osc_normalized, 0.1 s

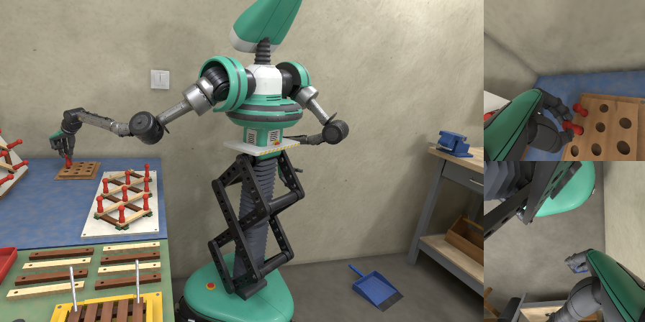R -55 -261 -18, -94 -18 -28, 29 -4 -96, 96, tips 15 -12 123, 21 106 124, 4 106 125, -13 107 122, -28 104 102. L 563 573 74, 1 0 -100, -97 -26 -1, 12, tips 15 -34 124, 24 -60 125, 7 -61 125, -9 -40 60, -21 -40 55. Base. Camera -808 957 557, 64 -69 -34, -71 -70 9

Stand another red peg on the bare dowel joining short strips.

[0.000, 0.000, 0.000, 0.000, 0.000, 0.000, -1.00, 0.000, 0.000, 0.000, 0.000, 0.000, 0.000, 0.000, 0.000, 0.000, 0.000, 0.000, 0.000, 0.000, 0.000, 0.000, 0.000, 0.001, 0.068, 0.000, 0.000, 0.000, 1.00, 0.000, 0.000, 0.000, 0.000, 0.000, 0.000, 0.000, 0.000, 0.000, -0.003, -0.003, -0.008, 0.000, 0.000, 0.000, 0.000, 0.000, 0.000]
